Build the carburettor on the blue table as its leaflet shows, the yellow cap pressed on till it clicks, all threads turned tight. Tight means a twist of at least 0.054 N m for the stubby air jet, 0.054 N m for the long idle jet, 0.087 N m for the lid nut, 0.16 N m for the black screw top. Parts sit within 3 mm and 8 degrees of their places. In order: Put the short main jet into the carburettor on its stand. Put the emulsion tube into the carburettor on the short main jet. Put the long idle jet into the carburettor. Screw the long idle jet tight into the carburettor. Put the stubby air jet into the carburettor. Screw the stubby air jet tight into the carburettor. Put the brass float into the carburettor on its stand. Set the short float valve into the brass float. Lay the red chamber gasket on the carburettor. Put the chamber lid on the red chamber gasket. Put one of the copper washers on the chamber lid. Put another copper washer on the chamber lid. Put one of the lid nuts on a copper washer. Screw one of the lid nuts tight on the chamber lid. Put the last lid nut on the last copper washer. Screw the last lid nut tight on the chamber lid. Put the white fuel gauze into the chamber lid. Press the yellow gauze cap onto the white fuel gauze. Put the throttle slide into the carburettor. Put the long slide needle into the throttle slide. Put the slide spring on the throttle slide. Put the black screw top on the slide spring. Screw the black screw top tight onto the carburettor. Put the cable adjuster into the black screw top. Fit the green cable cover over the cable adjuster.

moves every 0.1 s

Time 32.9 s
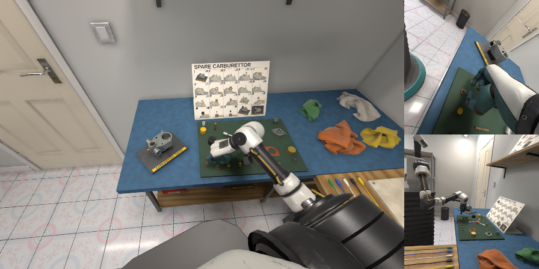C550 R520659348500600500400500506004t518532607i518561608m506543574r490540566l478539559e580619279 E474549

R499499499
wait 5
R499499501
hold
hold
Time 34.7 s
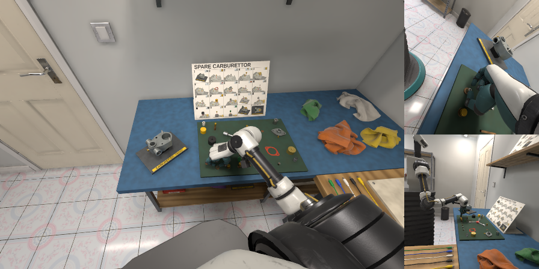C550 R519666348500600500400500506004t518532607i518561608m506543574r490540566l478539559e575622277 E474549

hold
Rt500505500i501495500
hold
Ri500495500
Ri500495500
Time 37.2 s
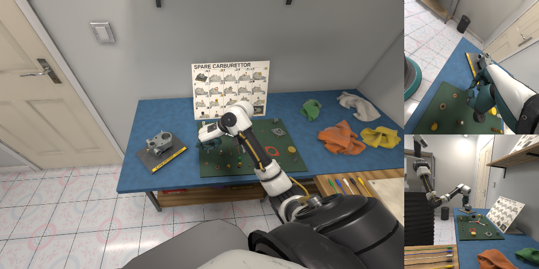C550 R506640354500600500400500500000t517536606i519554608m506544570r490541563l479539557e561622291 E474549

R439490522500491500500
R439495522500491499500
R440498522500491499500
R440498522501492500500
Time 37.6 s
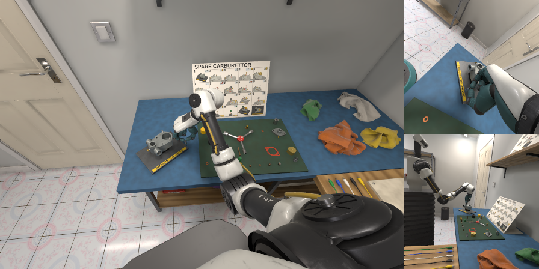C550 R482638363500600499401500488000t517536606i519554608m506544570r490541563l479539557e527618300 E474549

R440498522501492500500
R441498522501492500500
R447500519501493500500
R454502517501494501500
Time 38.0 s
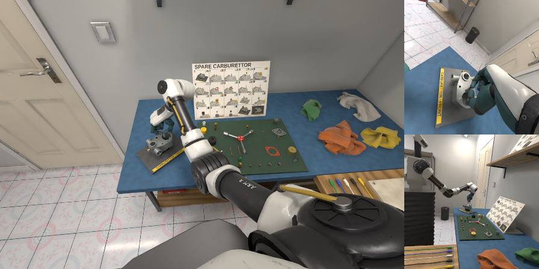C550 R458638371501600499403500476000t517536606i519554608m506544570r490541563l479539557e507603308 E474549

R468506512502496501500
R483510506
R496513502501500500500
R500512500
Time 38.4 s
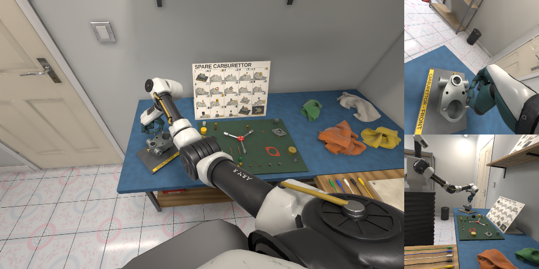C550 R449642375500600499404500472000t517536606i519554608m506544570r490541563l479539557e502594312 E474549

R501507500
R500503499
hold
hold
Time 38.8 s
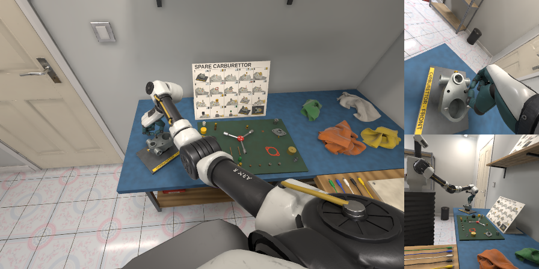C550 R449644375500600500404500472000t517536606i519554608m506544570r490541563l479539557e502594313 E474549

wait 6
R500498498
hold
hold
R500501499499500501500
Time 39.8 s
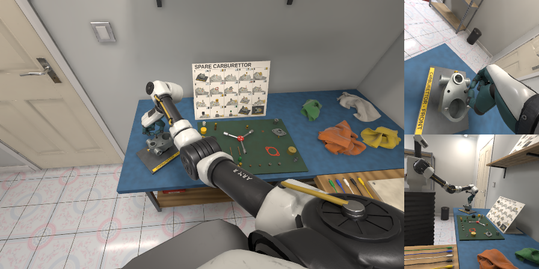C550 R449644375500600500404500472000t517536606i519554608m506544570r490541563l479539557e502595312 E474549

R501502500497500502500
R501501500
R500499500499500501500
hold
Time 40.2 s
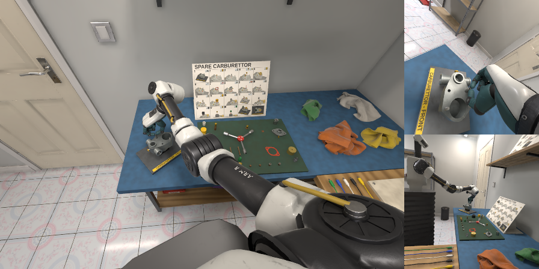C550 R449645375498600497404497472000t517536606i519554608m506544570r490541563l479539557e503593314 E474549

hold
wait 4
R499499498
R499500498
R499501498
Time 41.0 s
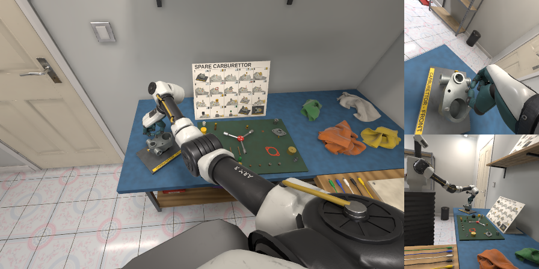C550 R449646375498600497404497472000t517536606i519554608m506544570r490541563l479539557e503593314 E474549

hold
R500500499
hold
hold
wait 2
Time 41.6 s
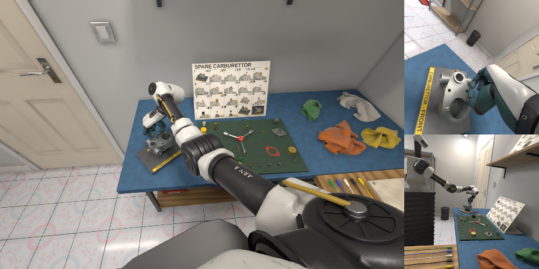C550 R449646375498600497404497472000t517536606i519554608m506544570r490541563l479539557e503593314 E474549

R500499498
hold
hold
hold
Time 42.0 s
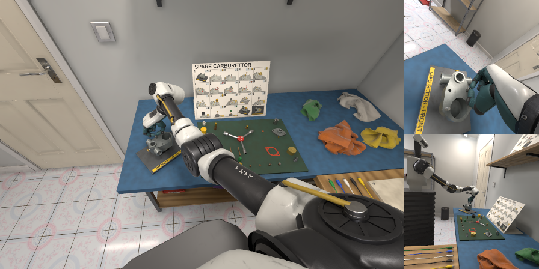C550 R449647375498600497404497472000t517536606i519554608m506544570r490541563l479539557e503593314 E474549

R499502499
R499505499
R500507498
R500506498
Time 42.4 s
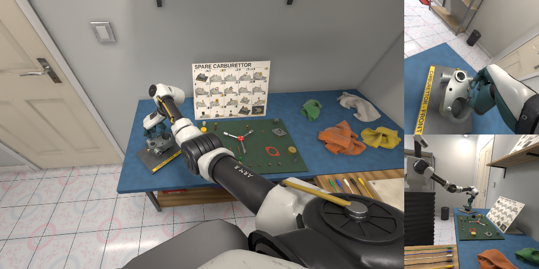C550 R449649375498600497404497472000t517536606i519554608m506544570r490541563l479539557e502592315 E474549

R500503498
hold
Rt500501500i500499500
Rt500499500i500501500
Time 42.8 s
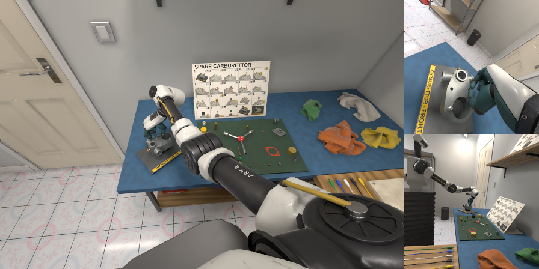C550 R449650375498600497404497472000t517536606i519554608m506544570r490541563l479539557e503592315 E474549

Rt500496500i499504500
Rt500495500i499505500
Rt500498500i499506500m500500502r500500501l500500501
Rr500500502l500500502
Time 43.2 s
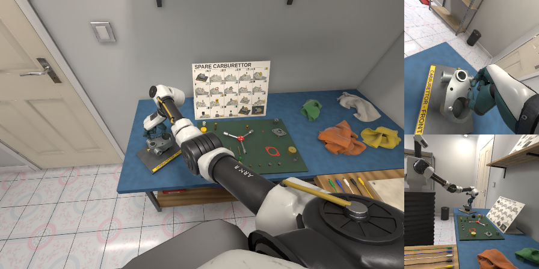C550 R449650375498600497404497472004t517532606i518560608m506544571r490541563l479539557e503592315 E474549

Rm500500502
Rm500500502r500500502
Rl500500501
Rr500499501
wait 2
R500491499
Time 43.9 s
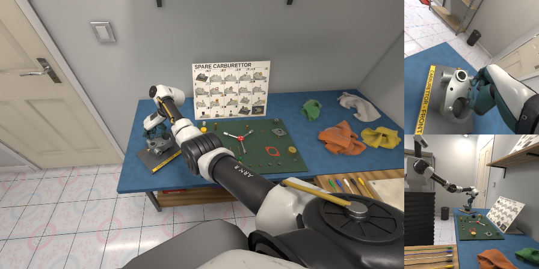C550 R449650375498600497404497472004t517533606i518561608m507543574r490540566l478539559e503592315 E474549

R500482499
R500472498
R500468498
R499472498
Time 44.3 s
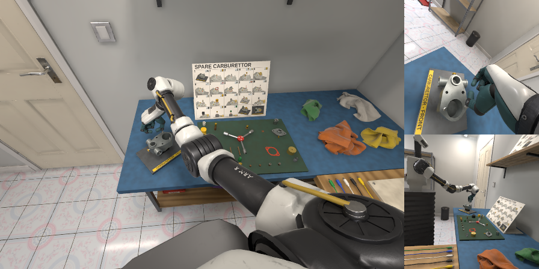C550 R449639375498600497404497472004t517533606i518561608m507543574r490540566l478539559e503593314 E474549

R499480498
R500490498
R500495499
hold
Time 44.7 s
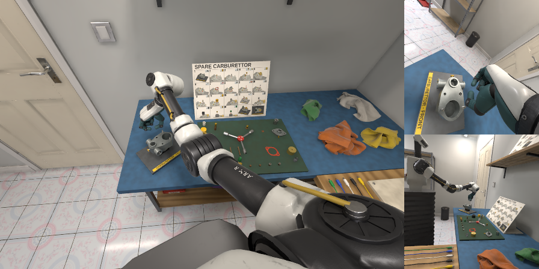C550 R449636375498600497404497472004t517533606i518561608m507543574r490540566l478539559e502593314 E474549

hold
Rt501499501i500501502m500500501
Rt501492509i499510511m499501512
Rt501477517i501526517m498512533
Rt499463516i504537514m497541547
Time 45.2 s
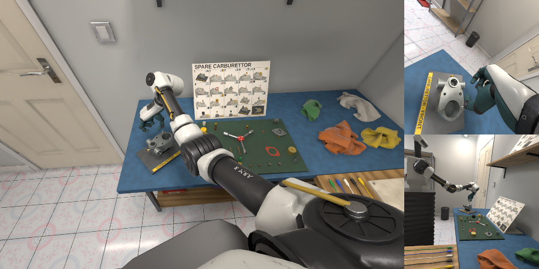C550 R449636375498600497404497472030t518519620i517580623m505548597r490540566l478539559e502593314 E474549

Rt500467509i506532505m501561538
Rt498478501i505518499m502550518
Rt498489498i503507498m502528502
hold
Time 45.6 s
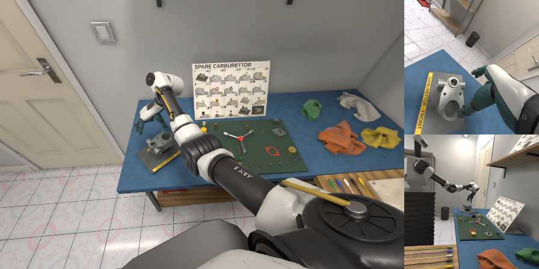C550 R449636375498600497404497472096t516489624i523605625m506605625r490540566l478539559e502593314 E474549

hold
R511499496t499512501i500489501m500488500
R524499492500499500500t499512501i500488500
R540500487500498500500t500514501i500489500m500488500
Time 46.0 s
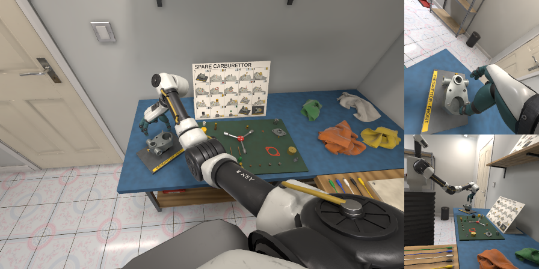C550 R456636374498600497404497471080t515499624i523593626m506595625r490540566l478539559e505597313 E474549

R551499484500497501500t500511500i500491499m500488500
R559500482500497501500t500512500i500488500m500488500
R561500481500497500500t500512500i500488500m500488500
R562500481500496500500t500511500i500488500m500488500
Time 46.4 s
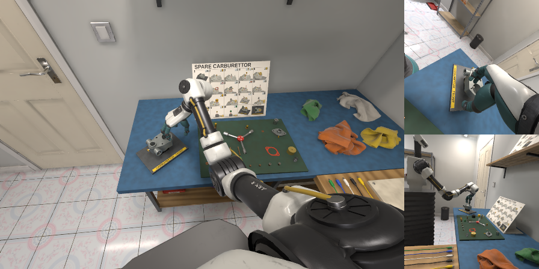C550 R479636367497600498405497468053t515513625i523580625m506581625r490540566l478539559e521611308 E474549

R561500482500496500500t500510500i500488500m500488500
R561500482499497500500t500509500i500488500m500488500
R561500481499497500500t500509500i500495500m500493500
R562500481499497501500t500505500i500495500m500495500
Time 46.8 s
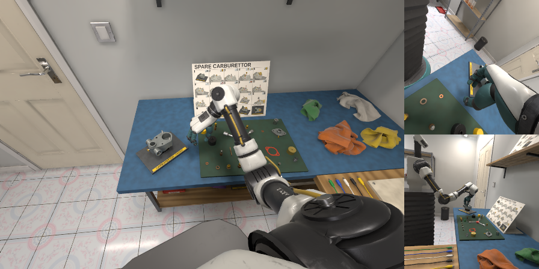C550 R504637360497600498407496463030t515524625i523568625m506569625r490540566l478539559e548616304 E474549

R561500482500497501500t500504500m500497500
R561500482500497501500t500501500i500499500m500499500
R561500482500497500500t500503499i500498499m500498499r500500499l501500499
R560504482499497500500i500499500m500499500r499500500l501500500
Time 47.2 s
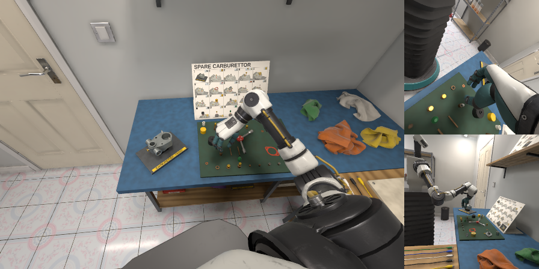C550 R529638353496600499409496459024t515527624i523566625m506566625r490540565l479539559e581608298 E474549

R557510483499497501500t500503500i500498500r500500499l501500499
R543523487500497501500t500502500m500499500r500501498l500500499
R528533491l500500498
R513530495t500499500i500501500m501500500r500500501l500500501
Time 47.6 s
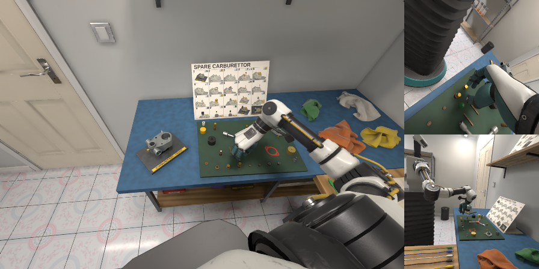C550 R545648348495600498410495456020t515529624i523564625m506565625r490541564l479539558e599594292 E474549

R504520498m500501500
R500513500
R499512500r500500501
R500507500
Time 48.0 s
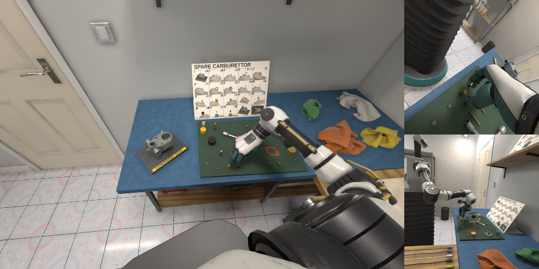C550 R545654348495600498410495456023t515528624i523565625m506566625r490540566l479539559e597599290 E474549

R499502499
hold
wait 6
R500499501
hold
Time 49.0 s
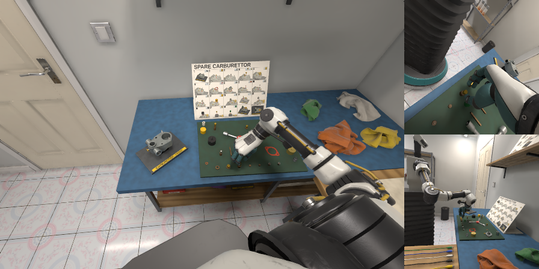C550 R545655349495600498410495456023t515528624i523565625m506566625r490540566l479539559e596600290 E474549

hold
hold
R498505500
R498512500
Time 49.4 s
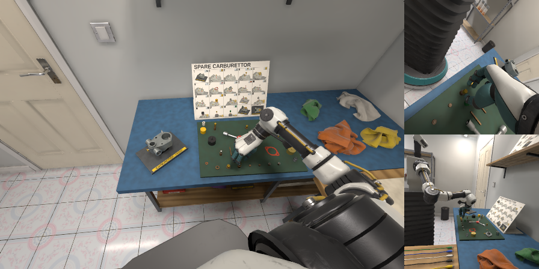C550 R546656349496600498410495456023t515528624i523565625m506566625r490540566l479539559e595601290 E474549

R498515500
R499512500
R499506499
hold
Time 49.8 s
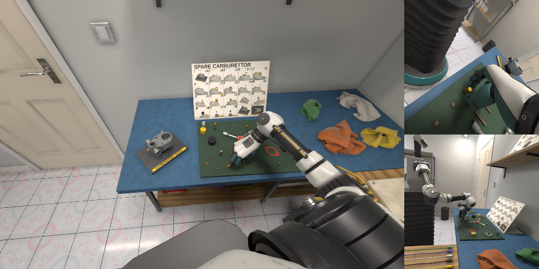C550 R545661349495600498410495456023t515528624i523565625m506566625r490540566l479539559e592604289 E474549

R499499499
hold
Rt500505500i500495500m500496500
hold
Ri500495500m500496500
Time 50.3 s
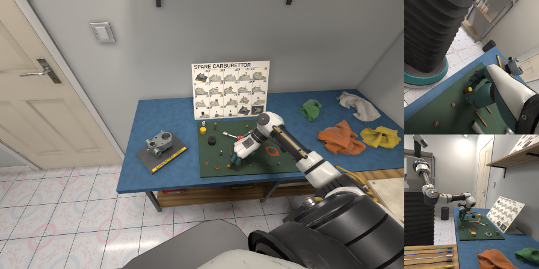C550 R545661349495600498410495456016t515531624i523562625m506563625r490540566l479539559e592605289 E474549

Rt500504500i500495500m500496500
Rt500504500i500495500m500496500
Ri500495500m500496500
Rt500504500i500495500m500496500
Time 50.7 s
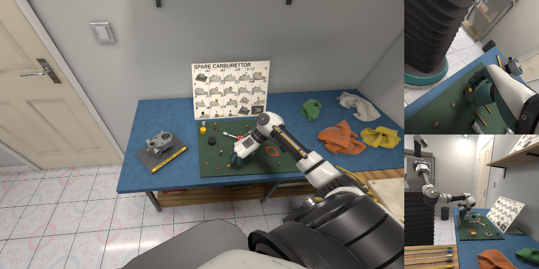C550 R545661349495600498410495456008t515535624i524557626m506559625r490540566l479539559e592605289 E474549

Rt500499500i500499500m500496500
Rm500496500
Rm500495500
Rt500503499i500497499m500500499
